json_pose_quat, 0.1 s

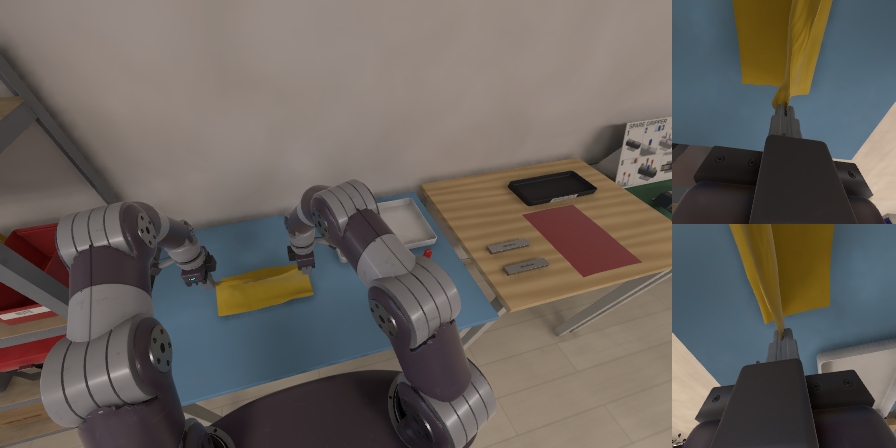R 497 -43 104, 2 0 -100, 100 -4 2, 2. L 507 247 117, 0 0 -100, -100 4 0, 2. Base. Camera 21 -18 827, 65 -16 -74, -24 -97 0
{"right": {"position": [0.497, -0.043, 0.104], "rotation": [0.008, 0.722, 0.692, 0.005], "gripper": 0.002}, "left": {"position": [0.507, 0.247, 0.117], "rotation": [0.000, 0.692, -0.722, 0.000], "gripper": 0.002}, "base": [0.000, 0.000, 0.000]}

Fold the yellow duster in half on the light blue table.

{"right": {"position": [0.487, -0.042, 0.115], "rotation": [0.005, 0.722, 0.692, 0.003], "gripper": 0.004}, "left": {"position": [0.498, 0.249, 0.131], "rotation": [0.002, 0.692, -0.722, -0.001], "gripper": 0.000}}
